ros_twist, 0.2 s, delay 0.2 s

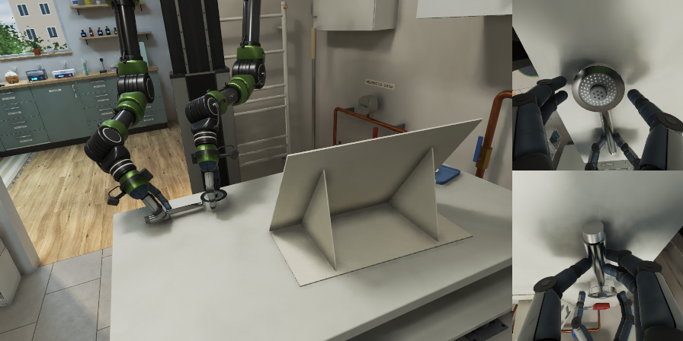R 541 -187 22, -6 47 -88, -99 -14 0, 16, tips 0 -17 145, 12 18 146, -12 15 145. L 520 -48 40, -2 0 -100, 99 -14 -2, 88, tips 0 53 145, 12 -52 146, -12 -52 146. Base. Camera 1327 -82 480, -89 18 -43, 23 97 -8

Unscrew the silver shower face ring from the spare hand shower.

right_twist: {linear: {x: 0.000, y: 0.000, z: 0.000}, angular: {x: 0.00, y: 0.00, z: 0.00}}
right_gripper: {position: 0.001}
right_thumb: {thumb_x: 0.000, thumb_y: 0.000, thumb_z: 0.000}
right_index: {index_x: 0.000, index_y: 0.000, index_z: 0.000}
right_middle: {middle_x: 0.000, middle_y: 0.000, middle_z: 0.000}
left_twist: {linear: {x: -0.001, y: -0.001, z: -0.003}, angular: {x: -0.01, y: 0.02, z: -0.04}}
left_gripper: {position: 0.069}
left_thumb: {thumb_x: 0.000, thumb_y: -0.036, thumb_z: -0.009}
left_index: {index_x: 0.000, index_y: 0.037, index_z: -0.009}
left_middle: {middle_x: 0.000, middle_y: 0.037, middle_z: -0.009}
cmd_vel: {linear: {x: 0.000, y: 0.000}, angular: {z: 0.00}}
